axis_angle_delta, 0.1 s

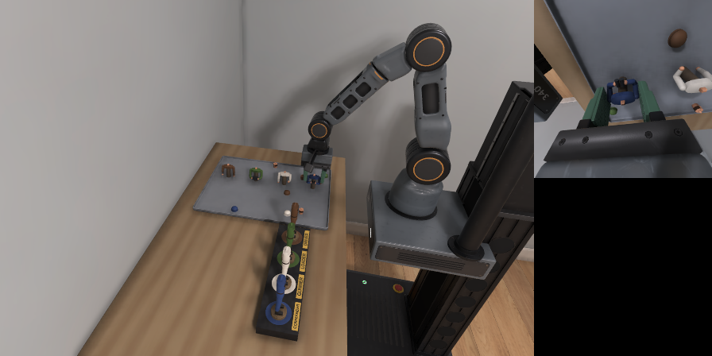R 374 -33 53, 0 0 -100, 100 2 0, 45. Base. Camera 361 884 683, 15 -80 -58, -98 -21 3

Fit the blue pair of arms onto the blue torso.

position: 0.0 0.1 2.8; gripper: 3.5
base: 0.0 0.0 0.0
